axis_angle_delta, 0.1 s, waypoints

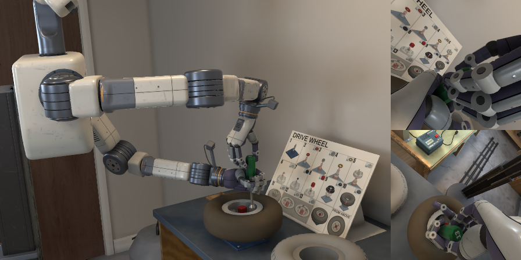R 595 -89 1107, 32 9 -94, -91 -25 -34, 25, tips 15 28 124, 21 68 126, 4 67 125, -12 62 122, -28 64 110. L 611 -146 1053, 23 -97 -3, -97 -23 6, 10, tips 15 -7 124, 19 -31 83, 6 -33 82, -9 -30 79, -18 -32 71. Base. Camera 86 -1429 1562, 24 94 -24, 96 -26 -6

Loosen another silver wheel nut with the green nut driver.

right position: 0.1 0.0 0.0; rotation: -0.02 -0.02 1.00 21.0; gripper: 1.0; thumb: 0.2 2.1 -0.7; index: -0.1 -1.6 -0.5; middle: 0.1 -0.6 -0.2; ring: 0.0 0.0 0.0
left position: 0.0 0.0 0.0; gripper: 1.1; thumb: -0.1 0.0 0.0; index: 0.0 0.0 -0.1; middle: 0.0 0.0 0.0; ring: 0.0 0.0 -0.1; little: 0.1 0.0 0.1
base: 0.0 0.0 0.0
